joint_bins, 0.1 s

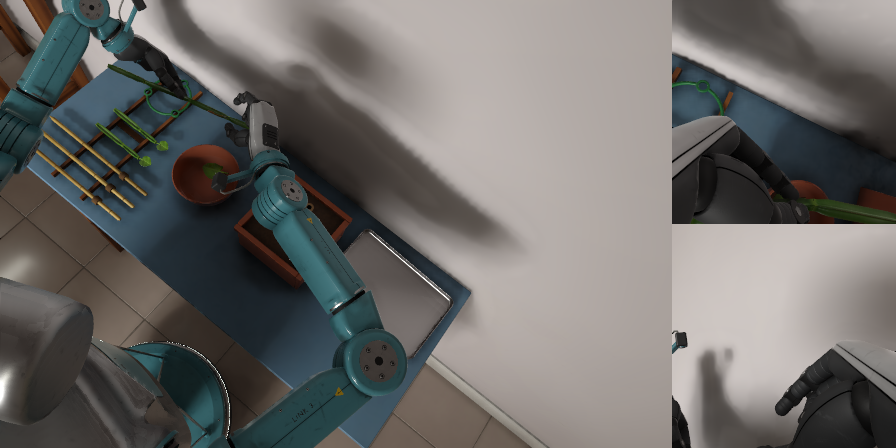R joints 92 26 -83 97 32 -26 92, 591 87 318, 15 77 -62, 85 22 48, 19, tips 15 23 124, 15 71 126, 6 43 74. L joints 67 28 -13 55 67 -101 64, 615 257 199, -20 -91 -35, -53 -20 82, 0, tips 16 -38 124, 16 -57 126, 6 -45 63. Torso joints 259. Base. Camera 231 -259 1100, 36 9 -93, 56 -82 13

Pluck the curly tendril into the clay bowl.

120 126 132 128 119 128 130 29 128 130 128 128 126 128 128 128 128 128 128 128 128 128 128 128 0 128 128 128 128 128 128 128 128 128 128 128 128 128
